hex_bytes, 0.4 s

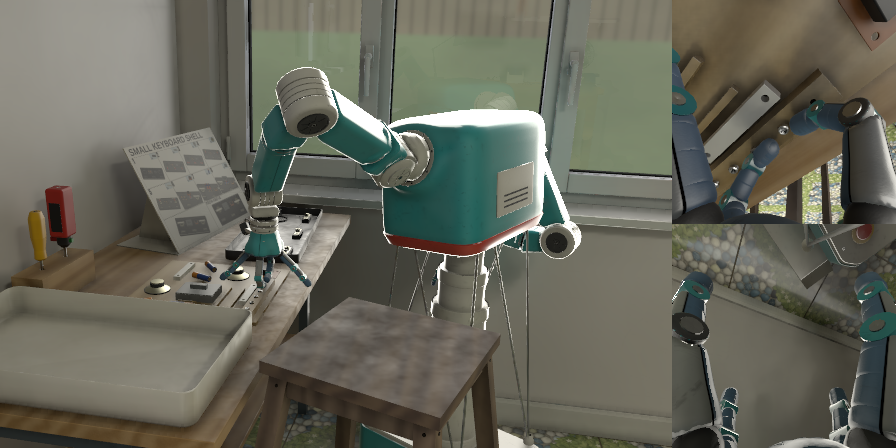R 385 738 1826, 0 100 -3, -84 2 54, 126, tips 0 -73 123, 72 0 123, 0 72 123, -72 0 123. L -141 536 1314, 0 100 1, 16 -1 99, 17, tips 0 15 112, 95 0 110, 0 -15 111, -96 0 108. Base. Camera 1291, 1 29 96, 100 -3 0

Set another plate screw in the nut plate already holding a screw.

8008008008008008000008008008008008008008008008008008008007FF80083A800800800E148007E57FE800800800800818802800800800800800800
